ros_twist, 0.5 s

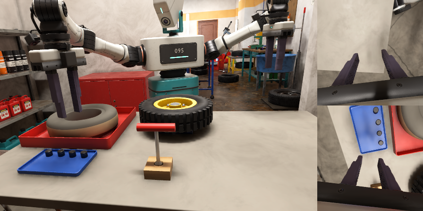R 557 -498 1032, 0 0 -100, -69 72 0, 42. L 468 283 1078, 0 0 -100, -97 25 0, 62. Base. Camera 1153 -410 1197, -92 26 -29, 29 96 -6

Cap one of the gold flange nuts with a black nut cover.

right_twist: {linear: {x: -0.079, y: -0.056, z: -0.106}, angular: {x: 0.01, y: 0.00, z: -0.82}}
right_gripper: {position: 0.032}
left_twist: {linear: {x: 0.000, y: 0.000, z: 0.000}, angular: {x: 0.00, y: 0.00, z: 0.00}}
left_gripper: {position: 0.062}
cmd_vel: {linear: {x: 0.000, y: 0.000}, angular: {z: 0.000}}
